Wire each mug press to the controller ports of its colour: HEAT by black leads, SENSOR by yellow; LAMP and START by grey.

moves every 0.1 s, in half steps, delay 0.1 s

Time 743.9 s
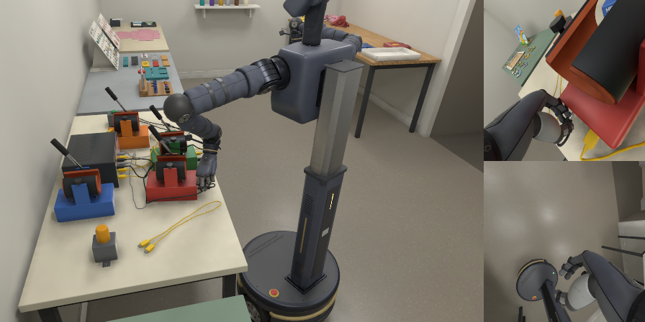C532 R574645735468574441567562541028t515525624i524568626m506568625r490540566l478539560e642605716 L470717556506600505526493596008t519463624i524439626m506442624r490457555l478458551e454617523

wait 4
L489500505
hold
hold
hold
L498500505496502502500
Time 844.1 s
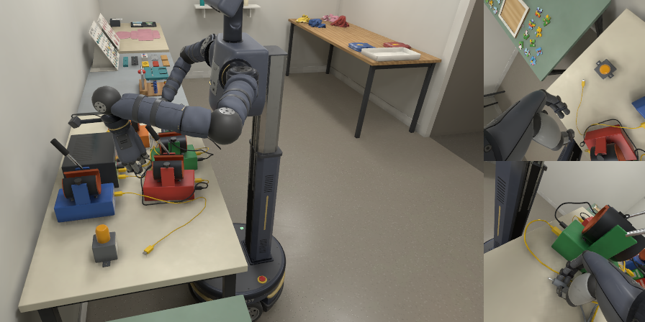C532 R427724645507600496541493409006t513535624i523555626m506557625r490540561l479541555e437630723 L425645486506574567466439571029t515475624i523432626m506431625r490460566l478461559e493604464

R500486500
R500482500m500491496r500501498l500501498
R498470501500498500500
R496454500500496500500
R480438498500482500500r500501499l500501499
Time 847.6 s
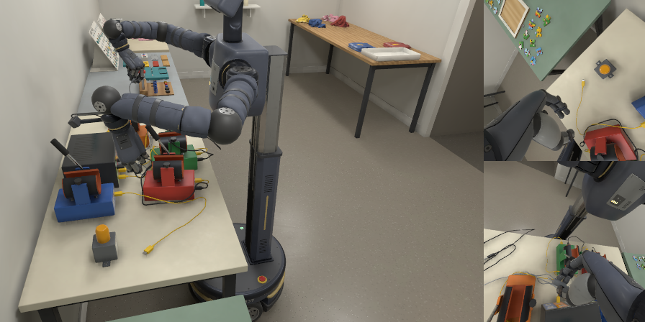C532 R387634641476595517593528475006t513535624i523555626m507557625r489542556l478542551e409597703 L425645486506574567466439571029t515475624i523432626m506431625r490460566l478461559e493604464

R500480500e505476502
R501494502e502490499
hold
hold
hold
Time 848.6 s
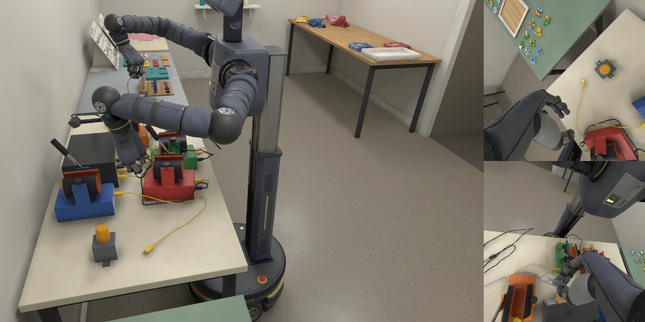C532 R387630641474595519591531473006t513535624i523555626m507557625r489542556l478542551e410592703 L425645486506574567466439571029t515475624i523432626m506431625r490460566l478461559e493604464

R507530517497492488500
R509548526495488483500
R510558533495486478500
R509562535497486477500
R509558531495486478500
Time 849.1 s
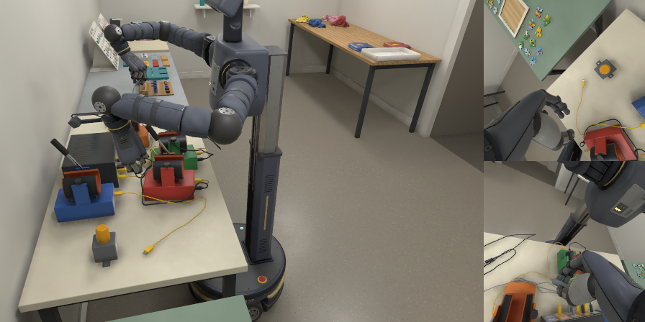C532 R390641647486598514597517481006t513535624i523555626m507557625r489542556l478542551e411597707 L425645486506574567466439571029t515475624i523432626m506431625r490460566l478461559e493604464

R508544523497488484500
R506528515500492489500
R503514507499496494500
hold
hold
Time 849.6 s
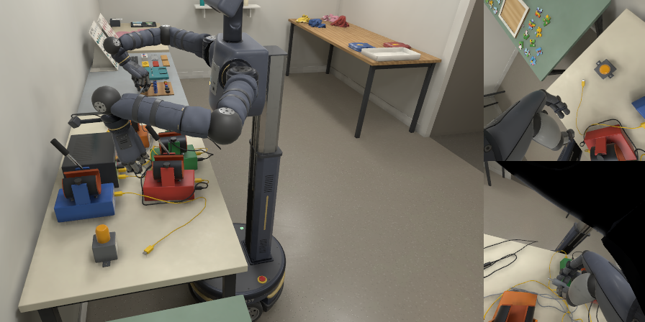C532 R391650651497599511599505488006t513535624i523555626m507557625r489542556l478542551e412602708 L425645486506574567466439571029t515475624i523432626m506431625r490460566l478461559e493604464

hold
B500500502
B500500506
B500500514
B500500522
B500500529
L503500497 B500500535
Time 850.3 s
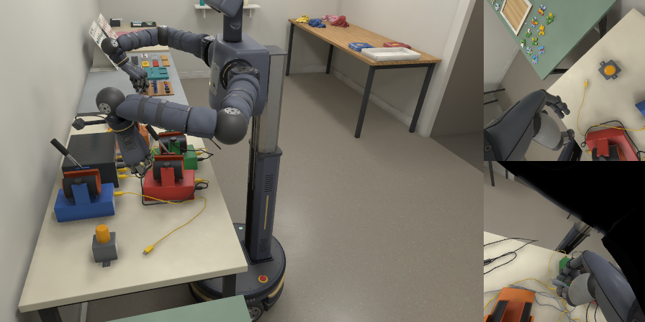C532 R390650647496599511600505492006t513535624i523555626m507557625r489542556l478542551e409602705 L430645483504574567464439570029t515475624i523432626m506431625r490460566l478461559e499604464

B500500541
R499500498 B500500548
B500500554
L502500499 B500500559
B500500564
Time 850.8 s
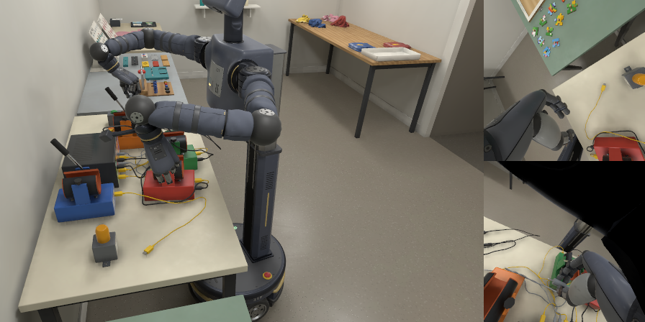C532 R384650627494599510600505508006t513535624i523555626m507557625r489542556l478542551e394602687 L451645472493574567453439563029t515475624i523432626m506431625r490460566l478461559e522604464

R502498499 B500500568
B500500573
B500500576
B500500579
L503500501 B500500581
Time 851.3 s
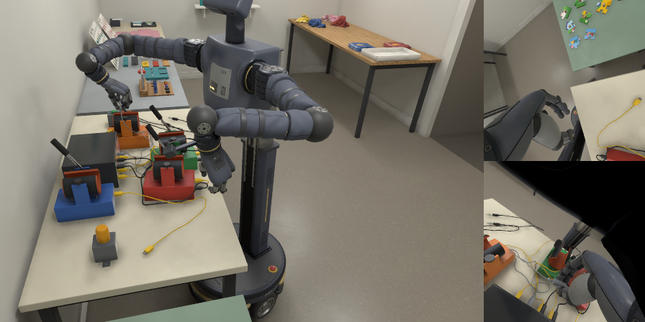C532 R383650594492599508594505534006t513535624i523555626m507557625r489542556l478542551e376602655 L487645462476574563438439549029t515475624i523432626m506431625r490460566l478461559e558604473

B500500583
R502500499 B500500585
B500500585
B500500585
B500500584
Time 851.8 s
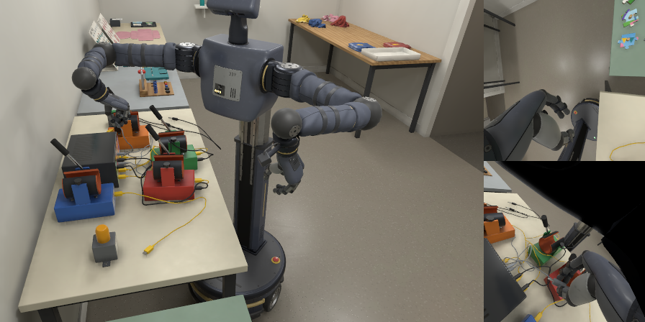C532 R392650556490599505579505561006t513535624i523555626m507557625r489542556l478542551e367602612 L533645463458574552426439527029t515475624i523432626m506431625r490460566l478461559e596604495

B500500583
R499500503498498501500 B500500581
B500500579
R501498502500500500500 B500500575
R500498500 B500500571
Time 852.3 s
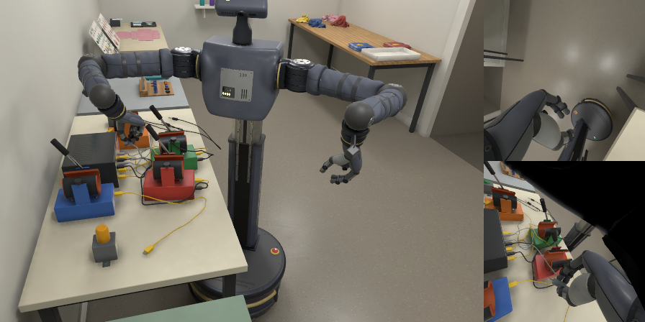C532 R415650521488599501554505584006t513535624i523555626m507557625r489542556l478542551e374602562 L578645480443574535421438501029t515475624i523432626m506431625r490460566l478461559e630604535

B500500567
R498500501 B500500562
B500500557
L497500499 B500500551
B500500545
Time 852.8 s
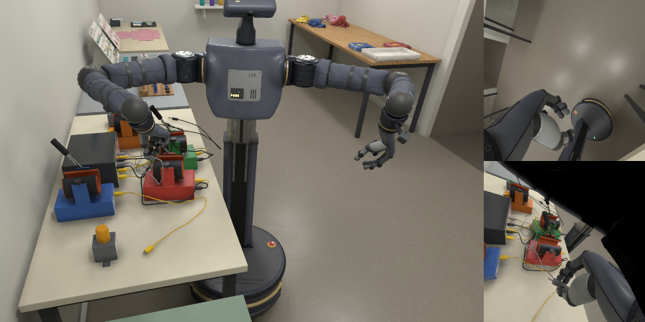C532 R435650503488599499534505594006t513535624i523555626m507557625r489542556l478542551e385602537 L604645498436574522423438484029t515475624i523432626m506431625r490460566l478461559e641604559

R498500501 B500500538
B500500532
B500500526
R498500501 B500500519
L497498499 B500500511
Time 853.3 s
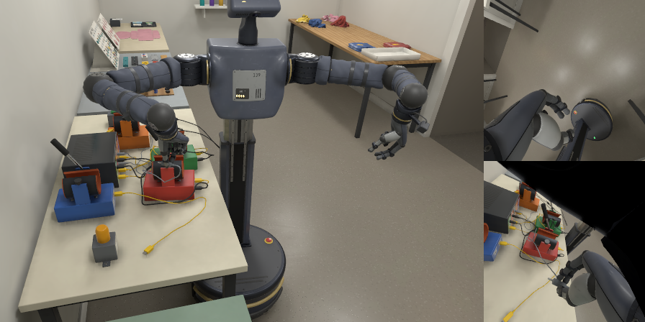C532 R450650494489599497520505598006t513535624i523555626m507557625r489542556l478542551e396602519 L618645513434574512426438473029t515475624i523432626m506431625r490460566l478461559e646604580

R496500502
hold
hold
L500500500
hold
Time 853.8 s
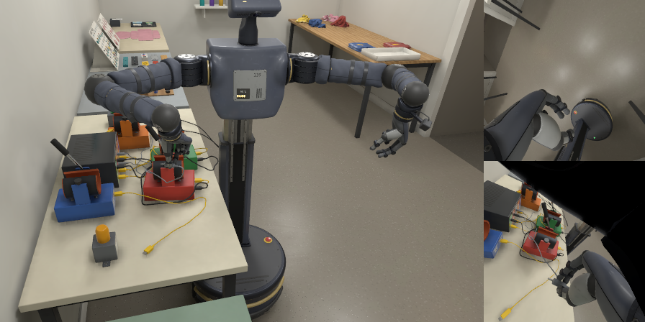C532 R451650493489599497519505598006t513535624i523555626m507557625r489542556l478542551e396602519 L619645514434574512426439472029t515475624i523432626m506431625r490460566l478461559e646604580

hold
hold
hold
hold
hold
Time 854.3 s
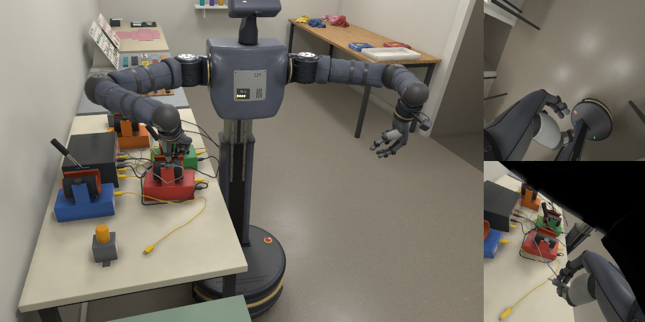C532 R451650493489599497519505598006t513535624i523555626m507557625r489542556l478542551e396602519 L619645514434574512426439472029t515475624i523432626m506431625r490460566l478461559e646604580

R494518496500496500500
R487542490500490500500
R480568485502486499500
R474586481502482499500
R469598479502480499500
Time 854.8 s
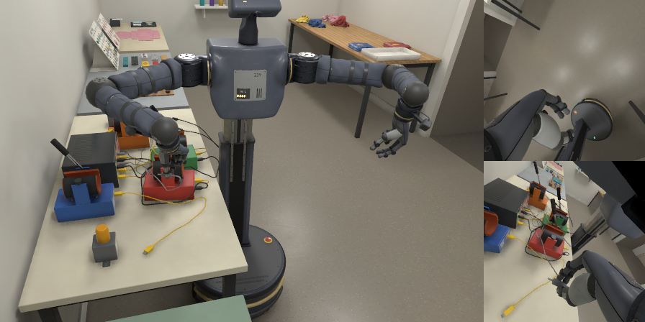C532 R448661491489599497512504599006t513535624i523555626m507557625r489542556l478542551e397605519 L619645514434574512426439472029t515475624i523432626m506431625r490460566l478461559e646604580

R468602477503478501500
R468604477503476501500
R468604477502476499500
R468604477502478499500t505521493m499490495r500501499e524532485
R468602477501478502500
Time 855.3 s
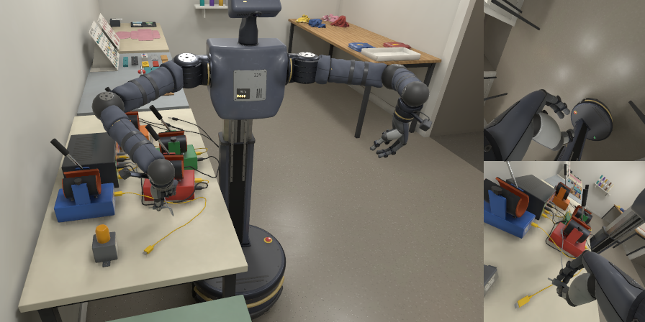C532 R440689485490599498491501600006t513535624i523555626m507557625r489542556l478542551e401615516 L619645514434574512426439472029t515475624i523432626m506431625r490460566l478461559e646604580

R472594480500478500500
R475584483500480500500
R481564486500486500500
R487542490500492500500
R494520496498496501500
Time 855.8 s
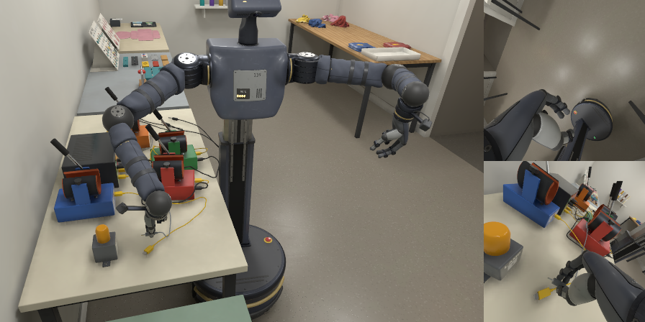C532 R433711480490600498474500597006t514535625i524556626m507557625r490543556l478542551e409625512 L619645514434574512426439472029t515475624i523432626m506431625r490460566l478461559e646604580

hold
hold
R500498500500500500500
hold
Rt503521492
hold
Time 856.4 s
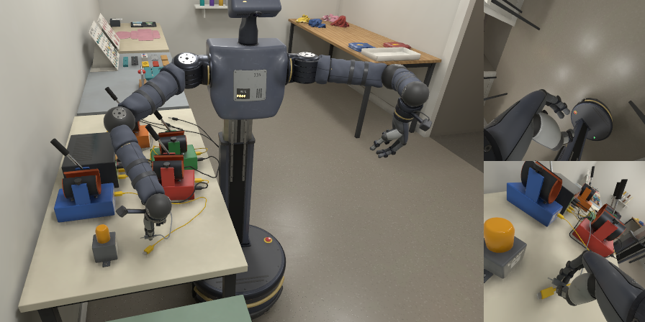C532 R432713479490599497473500596006t514535625i524556626m507557625r490543556l478542551e410626512 L619645514434574512426439472029t515475624i523432626m506431625r490460566l478461559e646604580

hold
R480496494501504497500
R457498486501508497500
R441510484501512497500
R436524484501512497500
